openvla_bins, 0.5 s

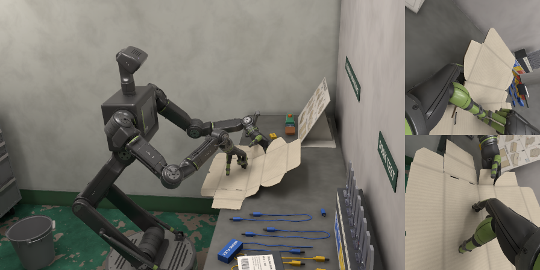R 163 167 2018, 10 96 27, 73 -25 64, 96, tips 15 -13 123, 24 105 125, 8 101 124, -10 40 66, -21 39 60. L 295 78 2100, -27 55 -79, -91 -41 2, 96, tips 15 12 123, 23 -106 124, 6 -106 125, -9 -40 66, -21 -39 60. Base. Camera 992, -7 -91 -40

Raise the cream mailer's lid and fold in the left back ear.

130 130 128 128 128 128 255 128 128 128 128 129 127 126 133 128 128 128 128 128 128 128 104 105 122 131 142 108 255 128 128 128 128 128 128 128 128 128 127 128 129 128 128 128 128 128 128
